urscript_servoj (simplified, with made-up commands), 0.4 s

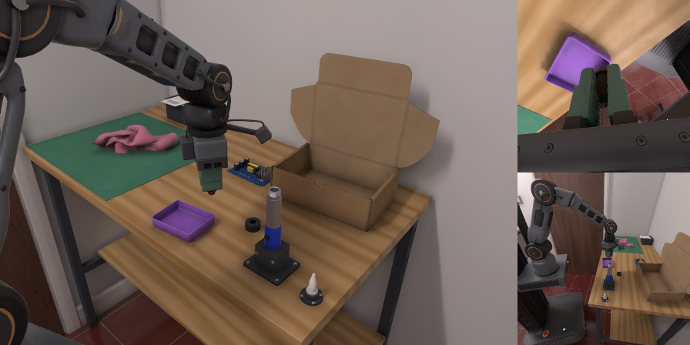R joints 10 18 105 -1 57 -135, 486 -73 137, 0 -1 -100, -81 -58 0, 11. Torso joints 424. Camera -78 -387 510, 82 31 -48, 36 -93 1
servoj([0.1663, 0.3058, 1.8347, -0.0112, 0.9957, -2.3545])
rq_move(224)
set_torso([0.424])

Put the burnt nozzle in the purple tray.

servoj([0.0054, 0.4228, 1.8557, -0.0025, 0.8524, -2.1853])
rq_move(255)
